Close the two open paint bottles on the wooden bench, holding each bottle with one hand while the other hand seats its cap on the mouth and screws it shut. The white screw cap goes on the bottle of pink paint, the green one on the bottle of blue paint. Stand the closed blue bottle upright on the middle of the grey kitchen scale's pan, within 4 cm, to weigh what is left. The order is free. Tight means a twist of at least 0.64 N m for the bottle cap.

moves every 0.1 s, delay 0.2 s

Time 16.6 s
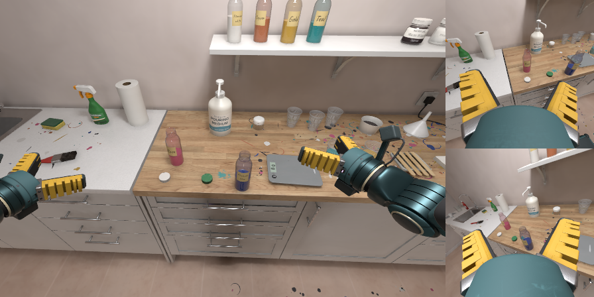C542 R556575338452510587587514547087e578516230 L409585331530525592592520465087e433513239

hold
R499508505500499500500 L505505506498500499500
R496520512501497499500 L513513515494500498500
R494534521501495499500 L522522526490501494500
R492543527501492498500 L529528534485502490500
R489549529502490498500 L534532537482503488500
R486552529503489498500 L537533537479505487500
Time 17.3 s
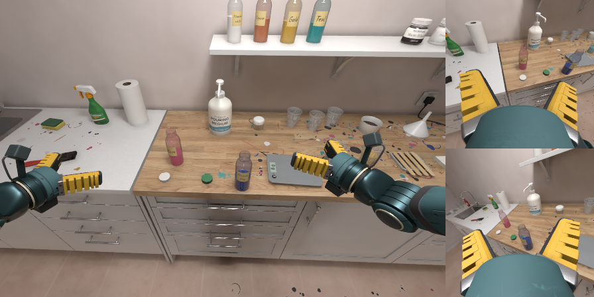C542 R555582342448510585585513551087e580516243 L414590337531531590592513464087e429514243

R485554529503488498500 L539534536477507489500
R484555529503487497500 L540535535477509493477
R483552526503488498500 L539534532478509498500
R482549523503489498500 L538532530479510503500
R482544520503491499500 L535529527481509508500
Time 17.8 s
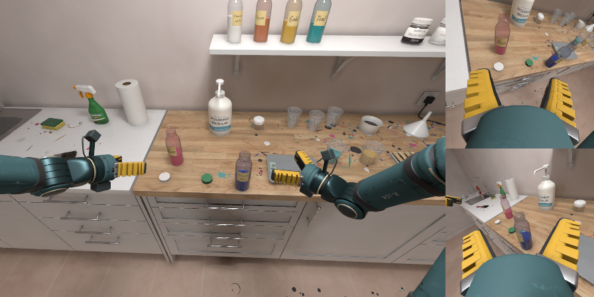C542 R547612359430509571572506570087e584530284 L436609357549557566586478455067e417521263

R483539517502493499500 L534527524482509512500
R485535515502494499500 L532526522483508515500
R486530513502495499500 L530525520484506517500
R487527511501497499500 L529524518485505518500
R488523509 L530524518486505520500
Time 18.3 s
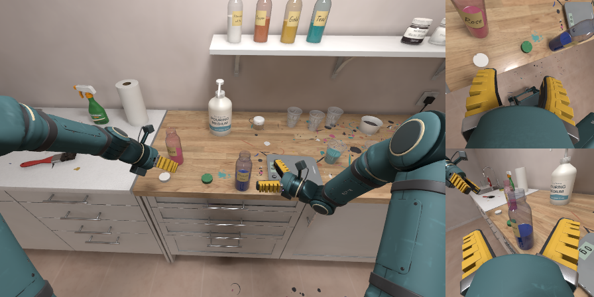C542 R538634369421507560561501580087e582550308 L454624371544583535583478449065e422528288

R489520507 L532525520486504522500
R492515505500500500500 L536527521486503522500
R497507503 L536527521487502520500e563532535
L533526519489501515500
L529523516493500509500
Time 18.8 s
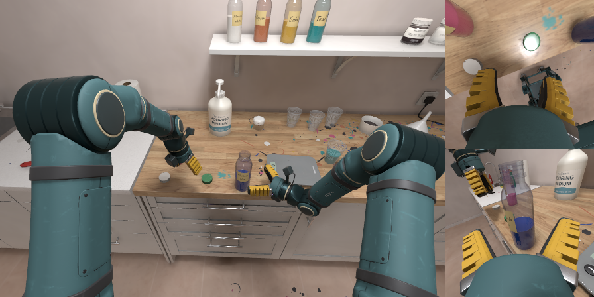C542 R533644373419507559559500581087e580561316 L469636380515598511584493446065e453536309

L525520514
L520515511
L514510507500500500500
L506504503
hold
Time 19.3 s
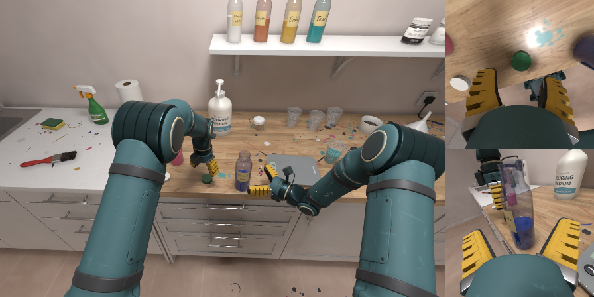C542 R533644373419507559559500581087e580562316 L484648389500600500584500446065e471551320

hold
L500500500
L500506501
L500515501
L500521502
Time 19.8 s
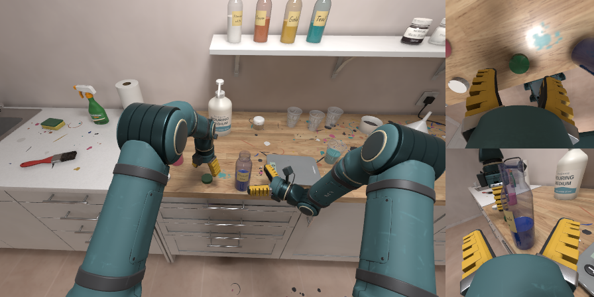C542 R533644373419507559559500581087e580562316 L485649389500600500584500446065e472552321

L500523501
L500521501
L500519500
L500515500
L500512500
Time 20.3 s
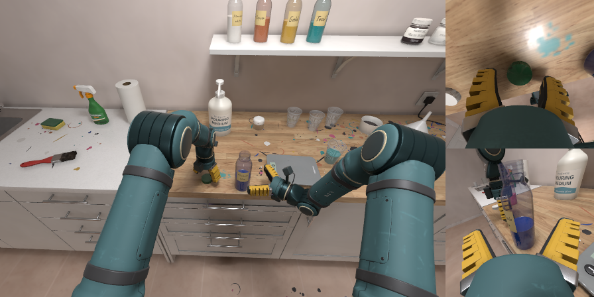C542 R533644373419507559559500581087e580562316 L485659390500600500584500446065e473558324

L500507500
L500503500
hold
L500500500500500500460
L500500500500500500460
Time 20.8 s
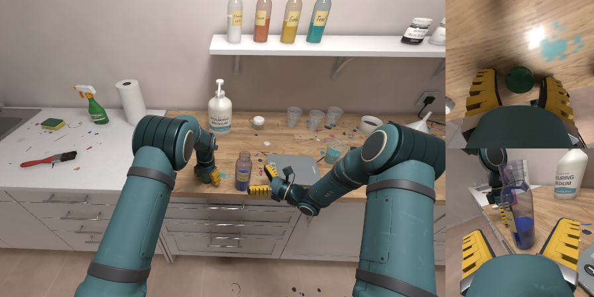C542 R533644373419507559559500581087e580562316 L485664390500600500584500446065e474562326

L500500500500500500460
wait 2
L500500500500500500460
L500500500500500500490
L500501500500500500490
L500501500500500500490
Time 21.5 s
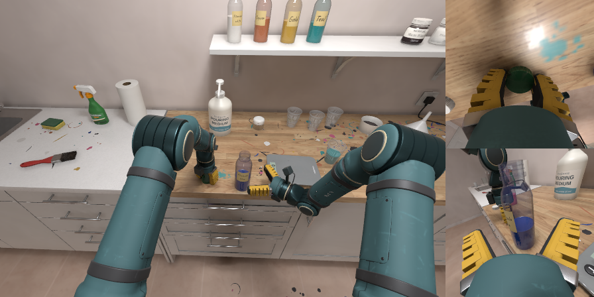C542 R533644373419507559559500581087e580562316 L485664390500600500584500446041e474562326

L500501500500500500490
hold
hold
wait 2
R491502507 L499487497
R482504514 L498471494
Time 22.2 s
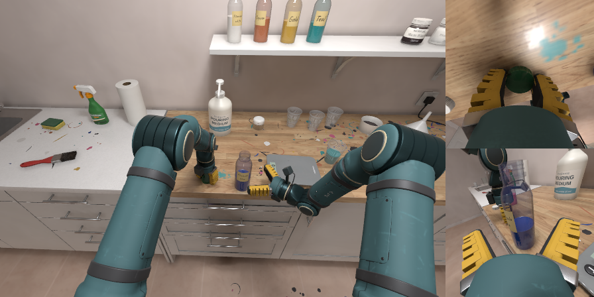C542 R533644373419507559559500581087e580562316 L485664390500600500584500446041e474562326

R476504516e483507510 L498454491
R477502516 L498446489500501500500
R480501514 L500441489500502500500e490464476
R483500512 L502440489499502500500
R486500510 L508440489499502500500
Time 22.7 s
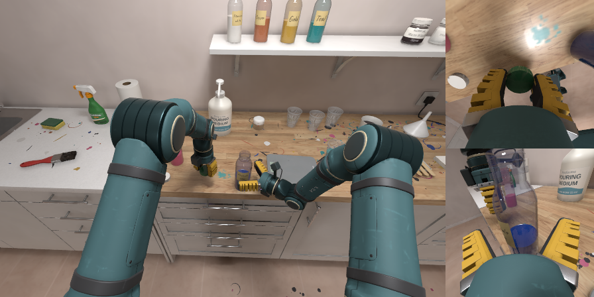C542 R523645380419507559559500581087e574564320 L485644386500600501584501445041e472549319

R490500507500500500460 L517444490499502500500
R495500505500500500460 L532450494500503500500
R499500502500500500460 L543462498
L548474501499502501500
L546485502
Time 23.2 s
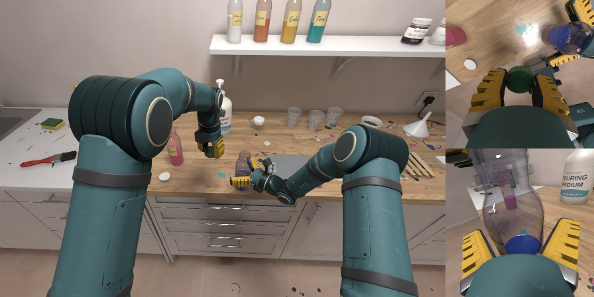C542 R518645384419507559559500581087e571566322 L494615381500600501581500442041e471535307

R500500500500500500460 L540493501500501500500
R500500500500500500490 L537497499
R500500499500500500490 L529501497
R500500500500500500490 L522504497500501500500
R500500500500500500490 L512504498
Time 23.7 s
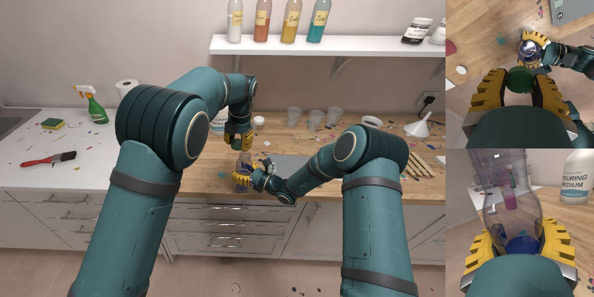C542 R518645384419507559559500581051e571566322 L514609381500600500580500440041e483538306

hold
L500500500500500499500
hold
hold
hold
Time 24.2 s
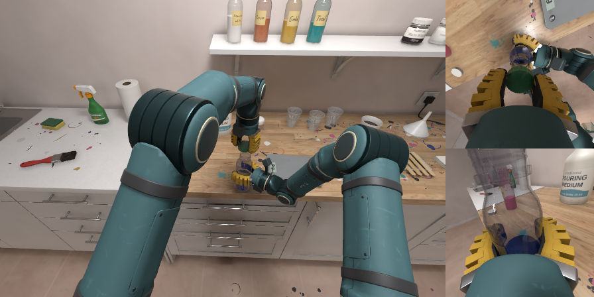C542 R518645384419506559559500581051e571566322 L520610380500600500580500440041e486540306

L501504501
L504510503
L505515504
L503516502
L501514501
L500512500
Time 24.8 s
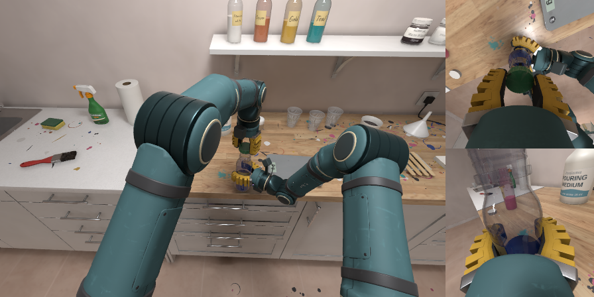C542 R518645384419507559559500581051e571566322 L522613381500600500580500440041e487542308

L500510500500501500500
L500508500500504500500
L500507500500509500500
L499506500500514500500
L500506500500514500500
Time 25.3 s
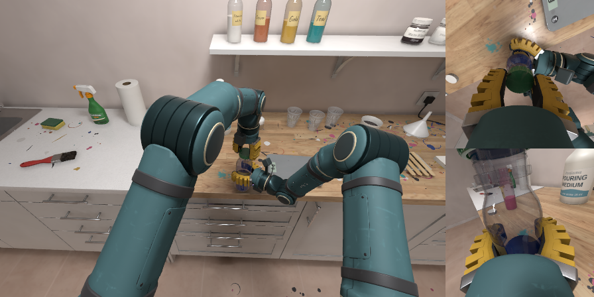C542 R518645384419507559559500581051e571566322 L522619381500600500579500439041e488544309

L500506500500508500500
hold
L500506500
hold
L500506500500512500500
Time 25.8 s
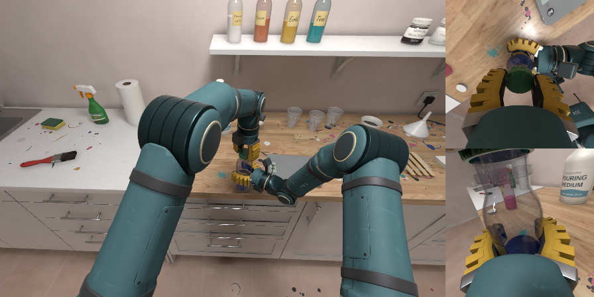C542 R518645384419507559559500581051e571566322 L522620382500600500567500426041e487544310

L500506500500534500500
L500506500500550500500
L500506500500555500500
L500506500500557500500
L500506500500558500500
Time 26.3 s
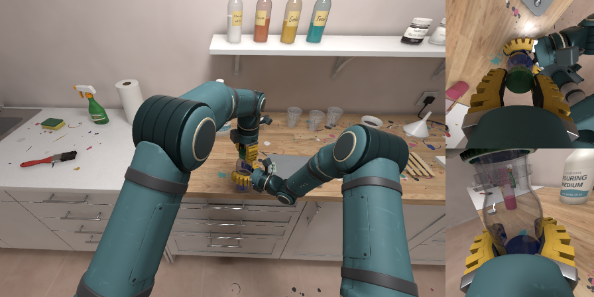C542 R518645384419507559559500581051e571566322 L522620382500600500532500405041e484544311

L500506500499556500500
L500506500500556500500
L500506500500556500500
L500506500500556500500
R500500500499500500500 L500506501500556500500
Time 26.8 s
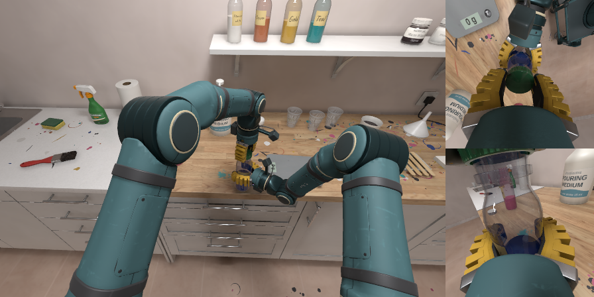C542 R518645384419507559559500581051e571566322 L522620382500600500436500423041e478545314

L500506500500557500500e486508510
L500506500500557500500
L500506500500557500500
L500506500500557500500
L500506500500556500500
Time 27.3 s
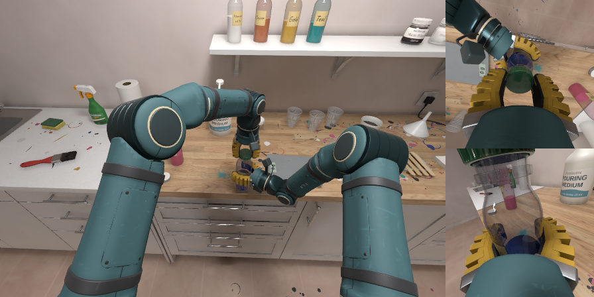C542 R518646384419507559559500581051e571566322 L522621381500600500401500514041e471548318

L500506501500557500500
L500506500500557500500
L501506500500556500500
L500506500500557500500
L500506500500556500500
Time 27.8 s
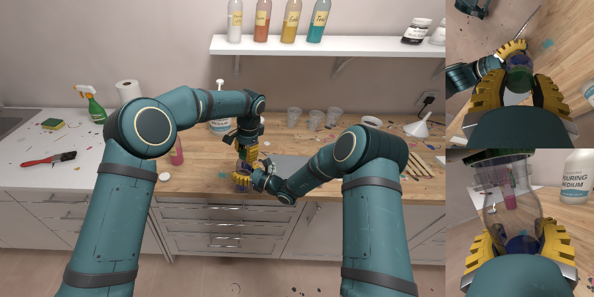C542 R518646384419507559559500581051e571566322 L522621382500600500450500587041e466552321

L500506500500556500500e489512508
L500506500500557500500
L500506500499556500500
L500506500500557500500
L500506500500556500500
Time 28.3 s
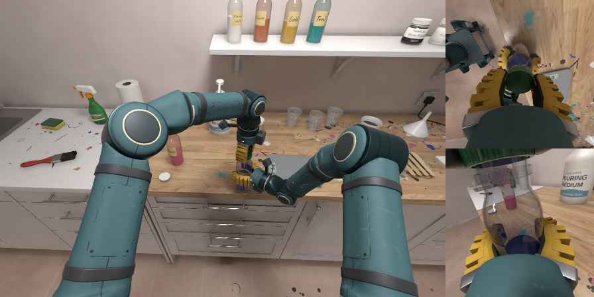C542 R518646384419507559559500581051e571566322 L522621382500600500557500582041e461556325

L500506500500552500500
L500506500500544500500
L500506500500537500500
L500506500500531500500
L500506500500527500500
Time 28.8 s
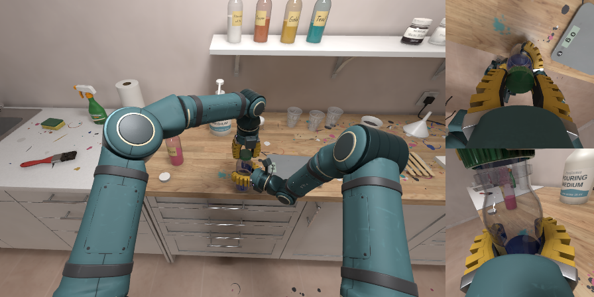C542 R518646384419507559559499581051e571566322 L522621382500600500600500503041e459560327

L500506500500523500500
L500506500500521500500e497508504
L500506500500520500500e497508504
R499500500 L500506500500517500500e498506503
L500506500500512500500e498504502
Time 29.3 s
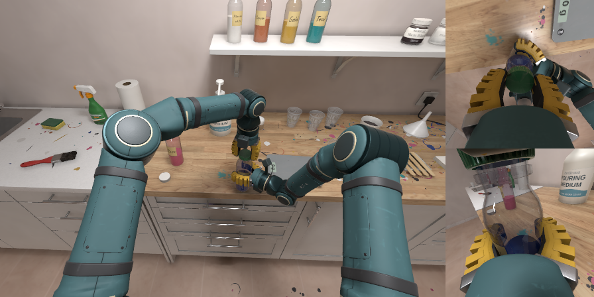C542 R518646384420507560560499580051e571566322 L522621382500600500591500459041e457562328

R500500500500500500500 L500500500500497500500
hold
hold
hold
hold
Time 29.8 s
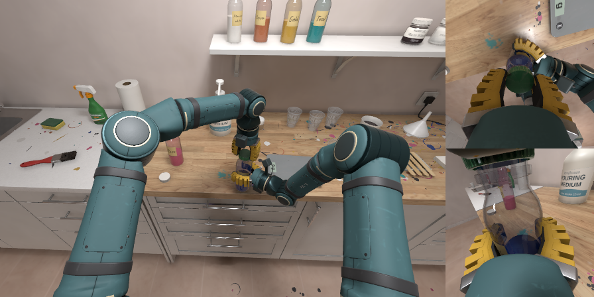C542 R518646384420507560560500580051e571566322 L522621381500600500587500451041e457563328

L501501501500499500523
hold
hold
L500501500
hold
